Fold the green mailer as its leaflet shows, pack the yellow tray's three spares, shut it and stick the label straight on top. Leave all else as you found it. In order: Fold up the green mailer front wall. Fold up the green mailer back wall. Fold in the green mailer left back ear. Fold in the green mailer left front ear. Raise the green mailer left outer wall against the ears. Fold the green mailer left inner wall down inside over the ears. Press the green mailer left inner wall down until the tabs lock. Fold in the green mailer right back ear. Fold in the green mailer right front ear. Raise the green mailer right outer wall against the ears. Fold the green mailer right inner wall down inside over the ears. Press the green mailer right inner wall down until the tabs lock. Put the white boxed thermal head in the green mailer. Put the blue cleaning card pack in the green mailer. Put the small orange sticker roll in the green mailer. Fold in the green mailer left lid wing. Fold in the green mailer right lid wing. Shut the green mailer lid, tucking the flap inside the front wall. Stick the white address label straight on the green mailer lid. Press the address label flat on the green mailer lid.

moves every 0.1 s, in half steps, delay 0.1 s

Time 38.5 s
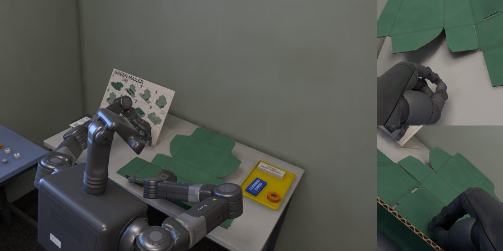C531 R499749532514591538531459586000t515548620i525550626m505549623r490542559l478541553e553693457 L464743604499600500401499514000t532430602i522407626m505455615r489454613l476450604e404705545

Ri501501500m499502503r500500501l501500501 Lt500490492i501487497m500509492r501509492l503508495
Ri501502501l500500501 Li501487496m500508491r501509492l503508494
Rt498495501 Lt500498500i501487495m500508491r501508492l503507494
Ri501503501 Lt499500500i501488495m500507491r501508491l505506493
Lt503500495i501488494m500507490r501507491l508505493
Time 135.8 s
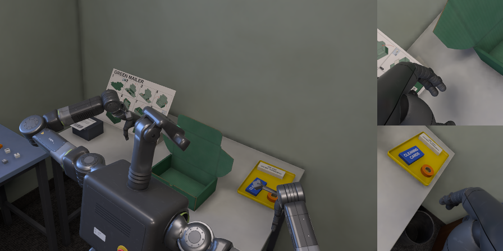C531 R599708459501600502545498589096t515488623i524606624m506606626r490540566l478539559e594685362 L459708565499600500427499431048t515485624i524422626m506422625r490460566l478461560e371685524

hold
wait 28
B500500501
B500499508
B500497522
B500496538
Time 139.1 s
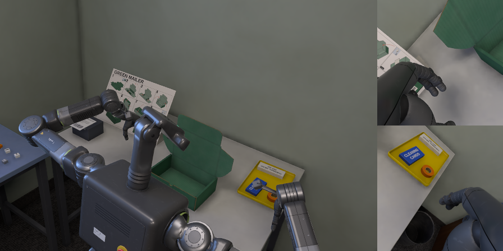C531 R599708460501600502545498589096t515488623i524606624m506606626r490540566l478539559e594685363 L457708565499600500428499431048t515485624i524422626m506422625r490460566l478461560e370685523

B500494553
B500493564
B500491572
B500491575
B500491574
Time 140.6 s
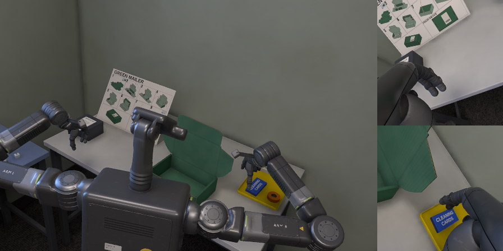C531 R579708509500600502500498600096t515488623i524606624m506606626r490540566l478539559e618685420 L405708541500600499466499406048t515485624i524422626m506422625r490460566l478461560e346685464

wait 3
R527510536500508500500t500510502i500495501m500496500
R554522572500516500500t500515502i500490501m500490500
R569532595500520500500t500516501i500488501m500489500
R570532597502520500500t500512500i500492499m500489500
R569530595502520498500t499504500i500492499m500489500
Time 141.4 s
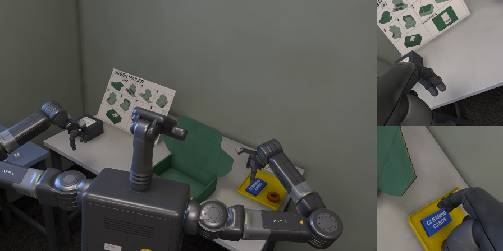C531 R587711521500600502508498600080t516501625i524595626m506598626r490540566l478539559e618683427 L405708540500600499466499406048t515485624i524422626m506422625r490460566l478461560e346685464

R567530593502522498500t499505500i500491500m500489500
R569530593502522498500t500511499i500497500m500497499r500500499e495484565
R569530595504522498500t500502500i500499500m500499500r500499500e489484571
R569528593504520498500t500502500i500498500m500497500r499500500e486488573
R569532595502520500500t500497500m500497500r500500501e480496584
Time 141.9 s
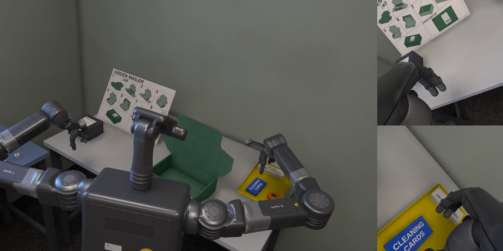C531 R604719544501600502526497597059t515513624i524587626m506587625r490540566l478539559e617679443 L406708541500600499466499406048t515485624i524422626m506422625r490460566l478461560e346685465

R569530595502522500500e475498588
R569530595502522498500e467500593
R569528591504522498500e461502595
R565526585504520498500e455508596
R542516555e469514563
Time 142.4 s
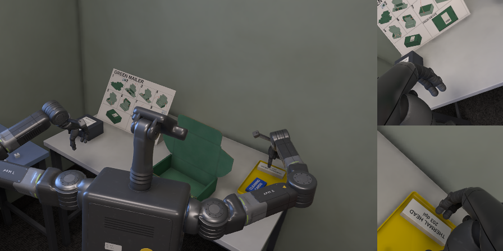C531 R621727568501600503542497591059t515510624i523584626m506584625r490540566l478539559e610679465 L406708541500600499466499406048t515485624i524422626m506422625r490460566l478461560e346685464

R516506523e486508527
R502498502502502498500
R500494498
hold
R500512502
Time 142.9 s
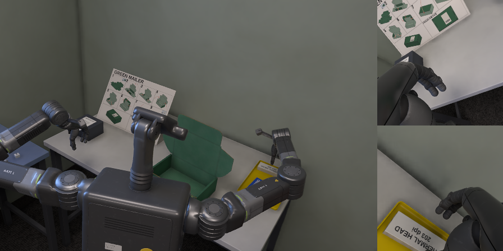C531 R626729575502600504547496588059t515510624i523584626m506584625r490540566l478539559e606680473 L406708541500600499466499406048t515485624i524422626m506422625r490460566l478461560e346685464

R500538504500502500500
R500556504
R502556502
R500546500
R500538498
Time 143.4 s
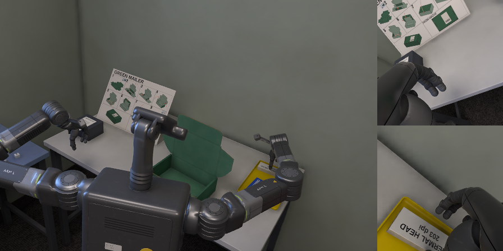C531 R627739576502600503548496588059t515510624i523584626m506584625r490540566l478539559e605684475 L406708541500600499466499406048t515485624i524422626m506422625r490460566l478461560e346685464

R498534498
R500528500
R500518500
R500506498
hold
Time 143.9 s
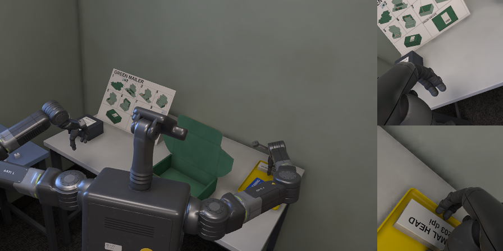C531 R627747576502600504548496588058t515510624i523584626m506583625r490540566l478539559e605688475 L406708541500600499466499406048t515485624i524422626m506422625r490460566l478461560e346685464

Rm501501501
hold
Rt500503500i500498499m500498500
Rt500505500i500496500m500495500
Rt500505500i500495500m500495500
Rt500505500i500495500m500495500
Rt500504500i500495500m500495500
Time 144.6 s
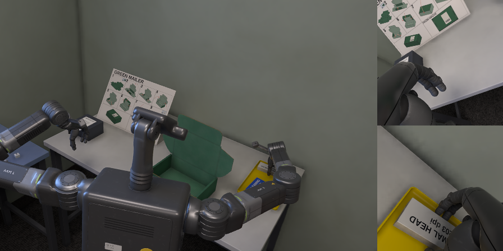C531 R627748576502600504548496588051t515514624i523580625m506579625r490540566l478539559e605688475 L406708541500600499466499406048t515485624i524422626m506422625r490460566l478461560e346685465

Rt500504500i500495500m500495500
Rt500504500i500495500m500495500
Rt500499500i500495500m500501500
R500498498t500501500i500499500m500499500
Rt500506499i500498500m500497499r500500499
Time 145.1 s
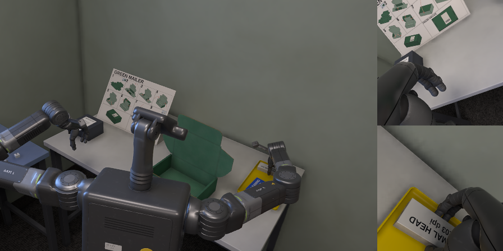C531 R627747576502600504548496588043t515516624i524574625m506574626r490540566l478539559e605688475 L406708541500600499466499406048t515485624i524422626m506422625r490460566l478461560e346685464

Rt501513498i500497499m500494498r500500497l501501498
Rt501515498i500495499m500494498
Rt501513498r500500497l501501497
Rt501513498i499493499m500493498r500500497
Rr500500497l500500498
Rr500500497l500500498
hold
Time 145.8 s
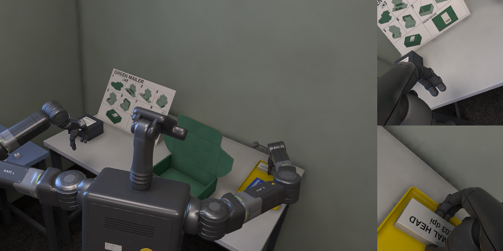C531 R627747576502600504548496588040t515518624i524573625m507573625r490540561l479540555e605688475 L406708541500600499466499406048t515485624i524422626m506422625r490460566l478461560e346685464

Rr500500497l500501498
R500476498
R500438498r500501497l500501498e502470498
R498416496
R493424488500498500500
R483448467500492500500r499501499l500501499
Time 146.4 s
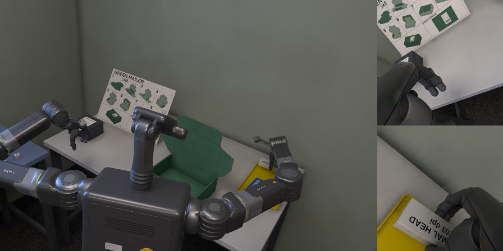C531 R627738576502600504548495588040t515518624i524573625m507573625r490541557l478541552e605683474 L406708541500600499466499406048t515485624i524422626m506422625r490460566l478461560e346685464

R471458442500486500500
R460464419500478500500
R450468404500474502500m499493499r500502499
R446472398500470502500
R442476394500468500500e528502400
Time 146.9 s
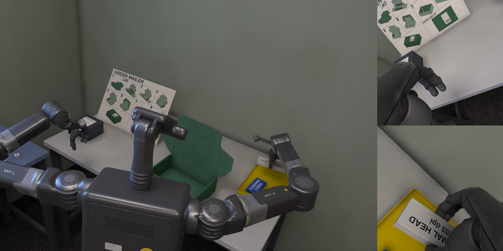C531 R619728561502600504536495593040t515518624i524573625m507573625r490542556l478542551e613680458 L406708541500600499466499406048t515485624i524422626m506422625r490460566l478461560e346685464

R440480396498468500500
R436482395498468502500
R436482397498468502500
R436484397498466502500
R434484399500466500500
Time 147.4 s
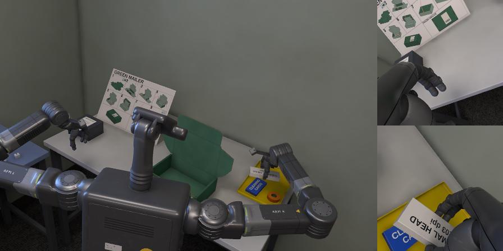C531 R604723536501600505510495599040t515518624i523573625m506573626r490543556l478542551e618683433 L406708541500600499466499406048t515485624i524422626m506422625r490460566l478461560e346685465

R432486401500464502500
R428488403498464502500
R425488406498464502500
R419490412498462500500e488522443
R415490418498460500500e488520455
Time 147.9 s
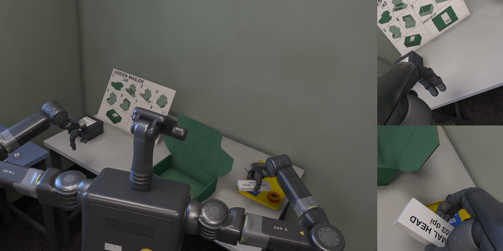C531 R587720511499600505480495598040t515518624i523573625m506573626r490543556l478542551e617688413 L406708540500600499466499406048t515485624i524422626m506422625r490460566l478461560e346685465

R415492438498462500500e494512476
R419494462498466502500e500500502
R421498490498470502500
R421498512498472502500
R416498529500474502500
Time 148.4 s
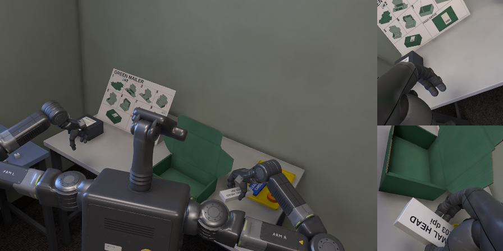C531 R567719498498600504452496588040t515518624i523573625m506573626r490543556l478542551e616690409 L405708540500600499466499406048t515485624i524422626m506422625r490460566l478461560e346686465

R413500539500476500500
R407500547500478500500e509454618
R404500556500480500500e498450631
R403500564500480502500e484452634
R403504568500482502500e472462637
